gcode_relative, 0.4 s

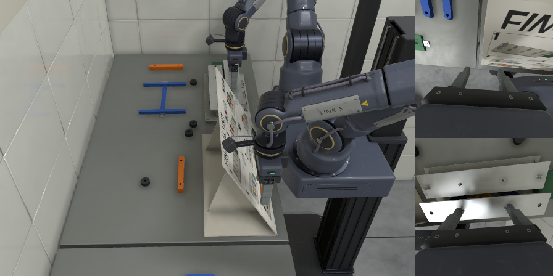R 272 -301 956, 0 0 -100, -1 -100 0, 105. L 252 327 1043, 0 0 -100, 0 -100 0, 65. Base. Camera 405 976 1759, -2 -76 -65, -100 3 0

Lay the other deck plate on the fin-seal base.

T1 G91 G1 X0.5 Y0.1 Z-5.6 A0.0 B0.0 C0.5 S95.5
